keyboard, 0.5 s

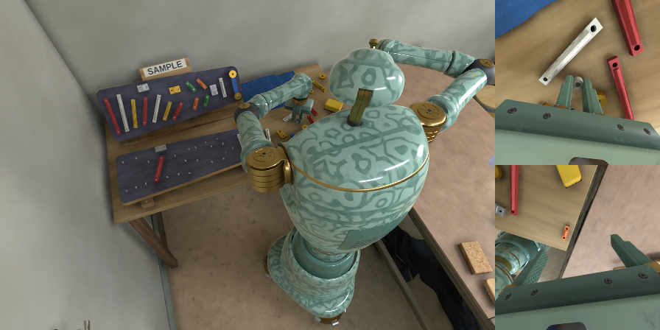R 448 945 931, -1 100 1, 62 0 79, 110. L 168 1099 947, 0 100 0, 94 0 -35, 17. Base. Camera 1120, -4 84 54, 100 5 0

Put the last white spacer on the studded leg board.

L> a10 r89 s9 x17
